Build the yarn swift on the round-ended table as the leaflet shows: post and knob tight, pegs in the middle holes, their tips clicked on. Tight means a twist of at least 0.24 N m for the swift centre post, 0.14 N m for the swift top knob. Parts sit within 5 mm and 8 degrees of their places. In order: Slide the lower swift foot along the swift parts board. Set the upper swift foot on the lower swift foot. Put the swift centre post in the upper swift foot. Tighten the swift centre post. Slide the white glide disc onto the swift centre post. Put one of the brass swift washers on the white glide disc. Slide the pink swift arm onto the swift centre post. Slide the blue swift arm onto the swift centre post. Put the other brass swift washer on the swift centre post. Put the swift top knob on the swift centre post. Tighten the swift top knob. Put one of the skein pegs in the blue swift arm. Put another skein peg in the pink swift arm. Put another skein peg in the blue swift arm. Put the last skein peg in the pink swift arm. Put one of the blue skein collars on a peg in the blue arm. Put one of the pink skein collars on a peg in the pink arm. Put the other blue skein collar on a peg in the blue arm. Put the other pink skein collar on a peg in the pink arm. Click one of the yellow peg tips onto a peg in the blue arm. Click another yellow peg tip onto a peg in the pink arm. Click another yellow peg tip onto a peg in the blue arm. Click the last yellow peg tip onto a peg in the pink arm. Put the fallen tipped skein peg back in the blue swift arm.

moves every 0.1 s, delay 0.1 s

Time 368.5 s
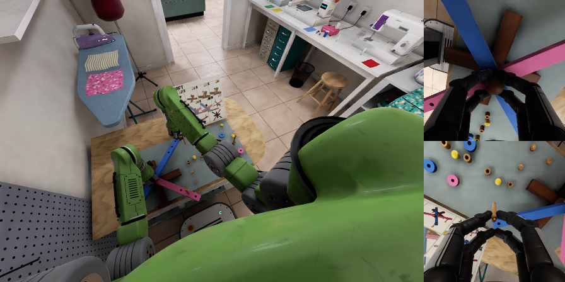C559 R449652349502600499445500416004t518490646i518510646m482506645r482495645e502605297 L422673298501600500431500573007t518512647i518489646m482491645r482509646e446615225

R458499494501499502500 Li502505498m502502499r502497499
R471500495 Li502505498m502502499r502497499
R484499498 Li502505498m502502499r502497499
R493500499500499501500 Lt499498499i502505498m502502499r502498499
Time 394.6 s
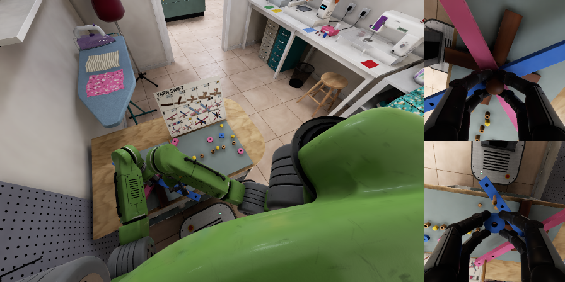C559 R463651288500600501417501444013t519487645i518515645m482515646r482485646e531616264 L422674299501600500431500573008t518513647i518489646m482490645r482510647e445618226

Ri501485495m501487495r501516494 Li502505498m502502499r502497499
Ri501485494m501486495r501516493 Li502505498m502502499r502497498
Ri501485494m501486495r501516493 Li502505498m502502499r502497498
R502500497i501485494m501486495r501516493 Li502505498m502502499r502497499
R507500490i501485494m501486494r501516493 Li502505498m502502499r502497499
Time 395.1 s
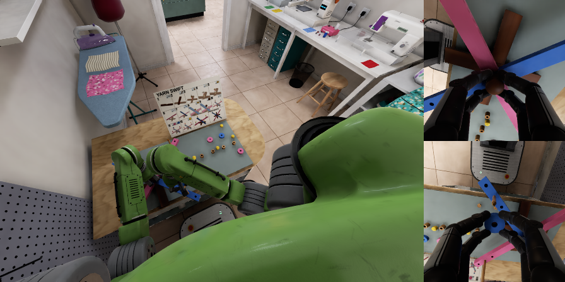C559 R463651287500600500417500444013t519486646i518515646m482516646r482486646e531616264 L422674299501600500431500573008t518513647i518489646m482490645r482510646e445618226

R511501484i501485494m501486494r501516493 Li502505498m502503499r502496499
R512502484i501485494m501486494r501516493 Li502505498m502503499r502496499
R509502487t499509496i501485494m501487495r501516493 Li502505498m502503499r502496499
R505501493i501485494m501487495r501516493 Li502505498m502502499r502496499
